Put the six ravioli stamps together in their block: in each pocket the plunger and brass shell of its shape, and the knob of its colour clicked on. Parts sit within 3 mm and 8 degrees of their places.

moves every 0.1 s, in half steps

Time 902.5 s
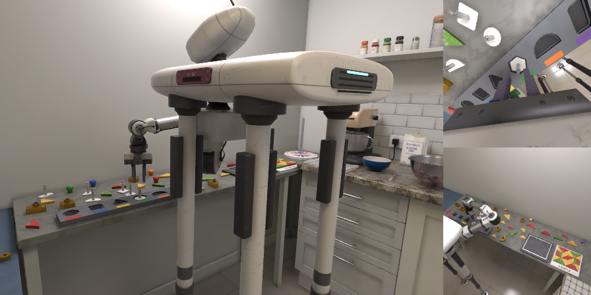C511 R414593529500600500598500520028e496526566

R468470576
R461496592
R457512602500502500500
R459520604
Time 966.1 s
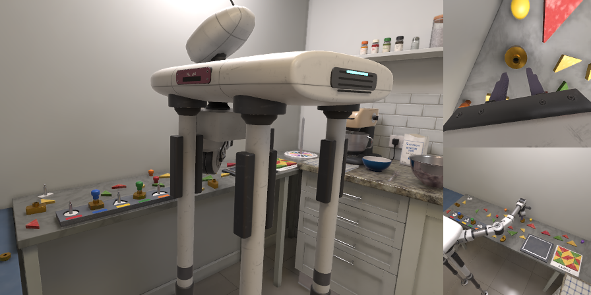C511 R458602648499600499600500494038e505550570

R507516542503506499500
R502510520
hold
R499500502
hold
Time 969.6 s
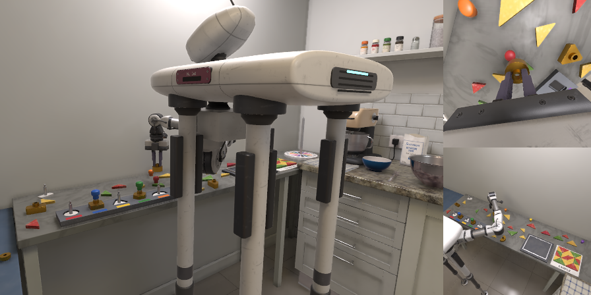C511 R420591584500600500600500496020e509545569

R443490399
R443488399499498502500
R443488399
R443488399500498500500
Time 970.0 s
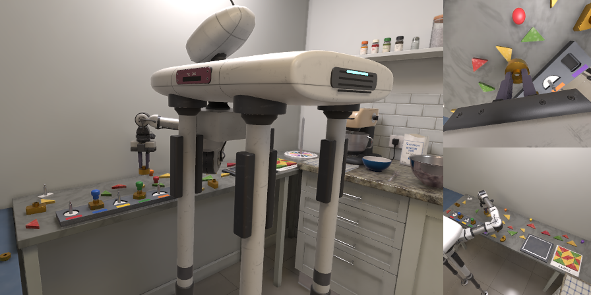C511 R410589566500600500600500497020e499542570

R443488399500498500500
R441488398
R443488399500498500500e420490499
R443490399498496499500
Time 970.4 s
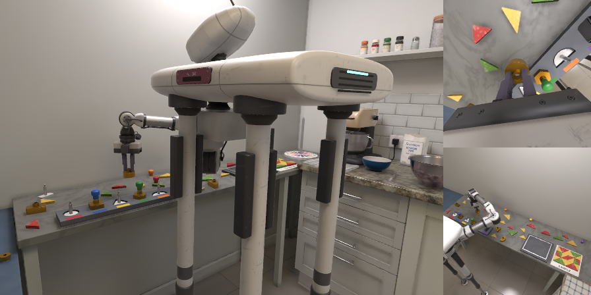C511 R397587543500600501600500499020e484539570

R443490399
R443488401
R443488399
R443488399500498500500
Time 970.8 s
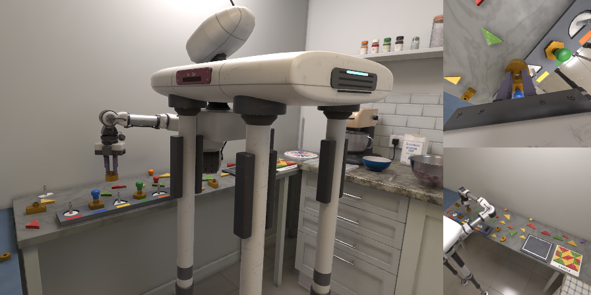C511 R385585523500600500600500500020e466536567

R443490399
R443488401499498502500
R443490399499498502500
R443492399
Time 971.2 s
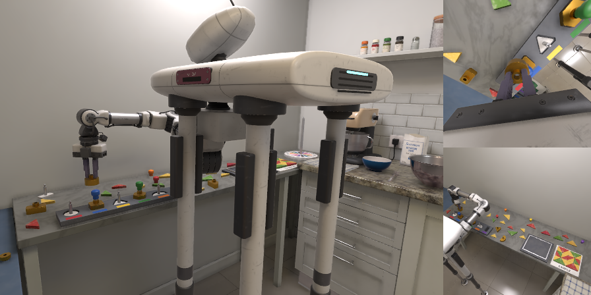C511 R374583503500600500600500501020e447532559

R445500401500496500500
R451516414
R460532430
R477538456
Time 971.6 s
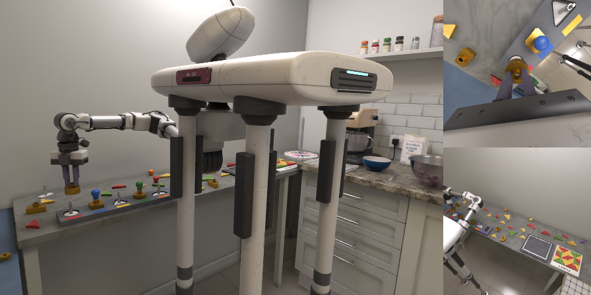C511 R365586488500600501600500503020e431532549

R488534479
R497520495
R500510500
hold
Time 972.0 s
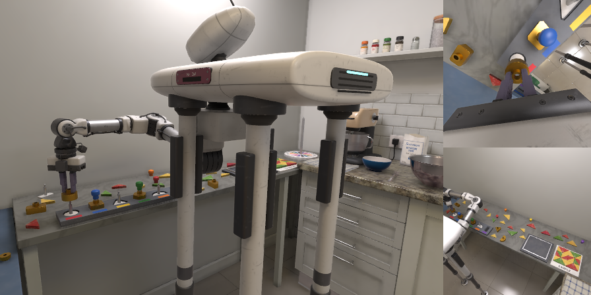C511 R364591485500600500600500503020e429535547

hold
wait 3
R500516500
R501532498500498500500
R501546498
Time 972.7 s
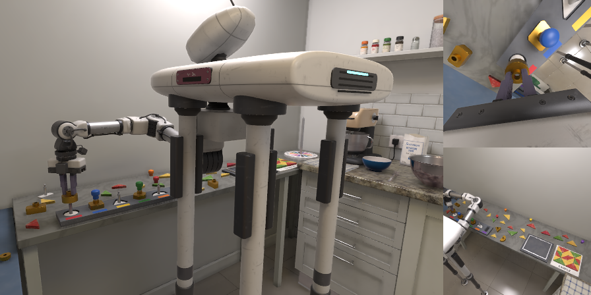C511 R364594485500600500600500503020e429536548

R500550500
R500544500
R500536500
R500528500
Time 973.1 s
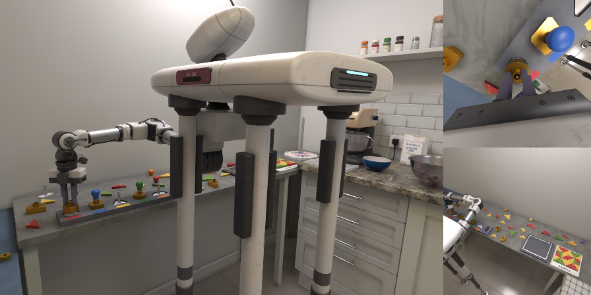C511 R364603485500600501600500504020e428540548

R500524500
R500514500
hold
R500500500
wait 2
R500500500500500500518
